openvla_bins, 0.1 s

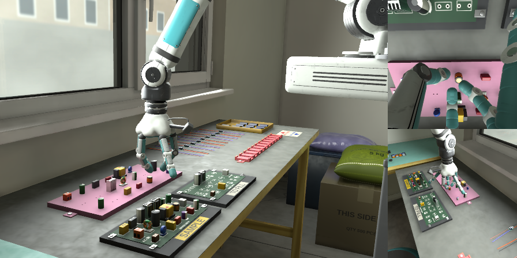R -105 103 1076, -2 98 19, -99 1 -17, 22, tips 0 -19 146, 111 -36 131, 11 15 146, -12 15 147, -112 -36 130. Camera 348, 3 -98 -18

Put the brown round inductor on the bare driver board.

126 130 128 128 130 129 35 128 128 128 128 128 128 128 128 128 128 128 128 128 128 128
